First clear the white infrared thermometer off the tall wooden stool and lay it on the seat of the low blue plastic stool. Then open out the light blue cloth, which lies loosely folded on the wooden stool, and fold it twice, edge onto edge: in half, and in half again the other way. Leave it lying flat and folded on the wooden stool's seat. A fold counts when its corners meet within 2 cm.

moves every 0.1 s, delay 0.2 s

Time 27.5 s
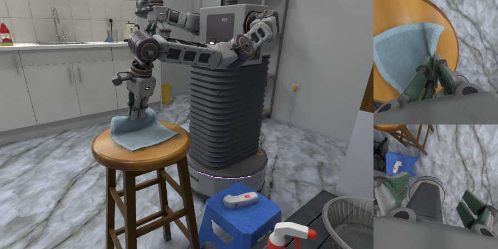C522 R467513534500600500440500580112e440469632 L457563438477594526438465571004e550518486

L519510483509497514500
L518510484509498513500
L511505492505499508500
L504500500
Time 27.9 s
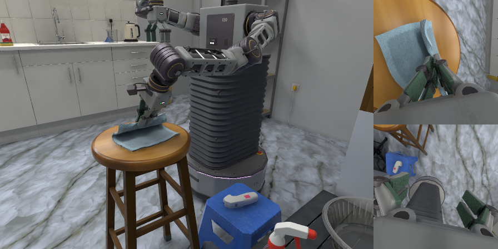C522 R467513534500600500440500580112e440469632 L465567428457581541448441561004e556519482

hold
L502497503500500500500
hold
hold
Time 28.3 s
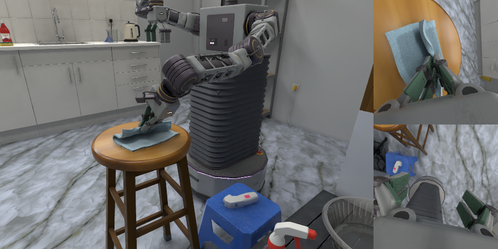C522 R467513534500600500440500580112e440469632 L467569426453577542450437559004e557519482

hold
L501498504
hold
hold
